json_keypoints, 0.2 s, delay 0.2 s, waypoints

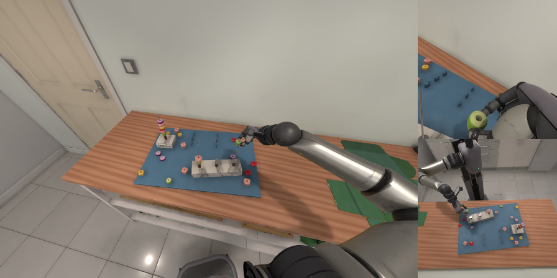R 479 -233 219, 16 47 -87, 95 -32 0, 9, tips 13 24 104, 14 54 105, 6 37 53, -8 36 47. Base. Camera 128 -21 635, 68 -16 -71, -23 -97 0
{"arm": {"points": [459.3, -289.5, 323.3, 464.9, -227.9, 219.4, 492.7, -237.4, 219.4], "thumb": [13.4, 23.6, 104.1], "index": [13.6, 53.7, 105.2], "middle": [5.8, 37.4, 52.7], "ring": [-8.2, 36.4, 46.8]}, "base": [0.0, 0.0, 0.000]}

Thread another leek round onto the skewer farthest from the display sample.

{"arm": {"points": [459.3, -289.8, 244.8, 469.2, -229.8, 140.9, 488.1, -236.3, 140.9], "thumb": [16.7, 53.1, 91.0], "index": [18.2, 25.3, 91.0], "middle": [5.8, 37.5, 52.6], "ring": [-8.2, 36.6, 46.9]}, "base": [-0.1, -0.1, 0.000]}
